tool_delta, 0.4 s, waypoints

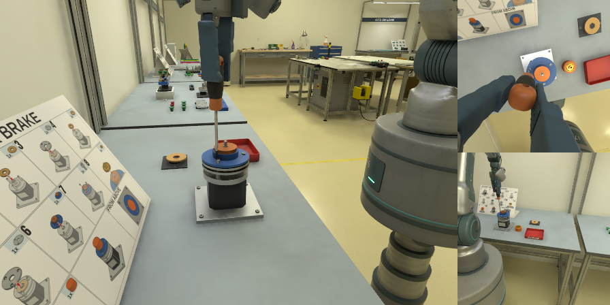R -16 69 554, -3 100 2, 37 -1 93, 31. Base. Camera 376, 0 38 92, 100 0 0

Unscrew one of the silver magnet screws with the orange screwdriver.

R483492500496498607491 B500500500
